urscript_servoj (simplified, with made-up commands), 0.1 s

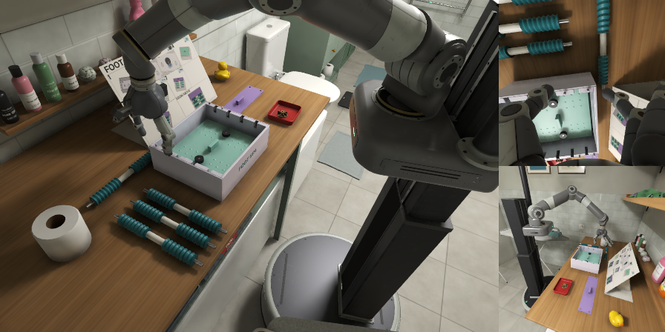R joints -36 60 -47 87 33 61 -15, 690 44 157, 5 -3 -100, 88 -47 6, 88, tips 0 -64 176, 30 125 157, 0 48 178, -30 120 161. Torso joints 920. Base. Camera 317 683 731, 10 -71 -69, -98 -19 6
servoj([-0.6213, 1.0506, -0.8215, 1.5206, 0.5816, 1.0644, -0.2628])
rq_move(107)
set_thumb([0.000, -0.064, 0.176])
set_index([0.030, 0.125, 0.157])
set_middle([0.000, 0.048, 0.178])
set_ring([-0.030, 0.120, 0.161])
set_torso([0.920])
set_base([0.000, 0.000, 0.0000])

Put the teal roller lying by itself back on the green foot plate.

servoj([-0.5824, 1.1132, -0.7936, 1.3915, 0.5649, 1.0887, -0.2611])
rq_move(139)
set_thumb([0.000, -0.054, 0.176])
set_middle([0.000, 0.036, 0.178])
set_ring([-0.030, 0.124, 0.158])
